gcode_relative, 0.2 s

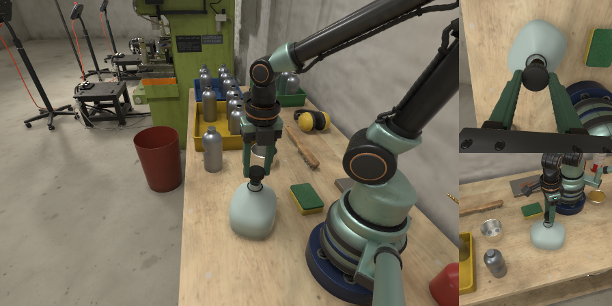R 241 23 170, 0 0 -100, -68 -73 0, 38. Camera 34 391 523, 50 -64 -58, -79 -62 0

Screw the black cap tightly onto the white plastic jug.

G91 G1 X1.9 Y-2.4 Z-11.4 A0.0 B0.0 C-0.3 S0.0
